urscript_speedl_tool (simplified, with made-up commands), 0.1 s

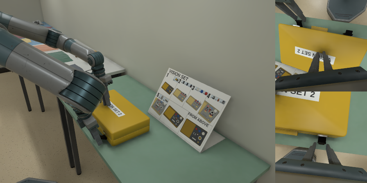R -196 716 839, 22 97 14, 56 -1 -83, 44. L -172 640 1059, 18 98 -12, -78 22 58, 15. Base. Camera 743, 0 47 88, 100 -1 0

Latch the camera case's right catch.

right: speedl(in_tool([0.004, -0.004, -0.003, 0.00, 0.00, 0.00]), a=5)
right: rq_move(168)
left: speedl(in_tool([0.000, 0.000, 0.000, 0.00, 0.00, 0.00]), a=5)
left: rq_move(225)
set_base([0.000, 0.000, 0.00])
